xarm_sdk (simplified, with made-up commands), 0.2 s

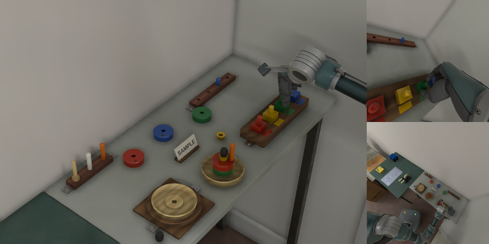R 276 -613 67, 0 -6 -100, 26 -96 6, 14, tips 15 26 125, 15 67 125, 7 44 71, -10 40 64, -22 40 58. Base. Camera 310 770 1077, 14 -76 -63, -98 -19 2
arm.set_servo_cartesian([276.1, -612.7, 66.5, 176.5, 0.8, 15.2])
arm.set_gripper_position(124)
arm.move_thumb(14.6, 26.5, 124.9)
arm.move_index(14.8, 67.3, 125.2)
arm.move_middle(6.7, 43.8, 71.4)
arm.move_ring(-9.9, 40.4, 64.3)
arm.move_little(-22.1, 40.3, 57.6)
base.move(0.0, 0.0, 0.0)

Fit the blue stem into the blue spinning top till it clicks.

arm.set_servo_cartesian([276.3, -612.8, 68.8, 176.5, 0.7, 15.2])
arm.set_gripper_position(127)
arm.move_thumb(14.7, 26.1, 124.9)
arm.move_index(14.6, 67.6, 125.6)
arm.move_middle(6.2, 43.7, 73.0)
arm.move_ring(-9.9, 40.6, 65.9)
arm.move_little(-22.0, 40.3, 58.3)
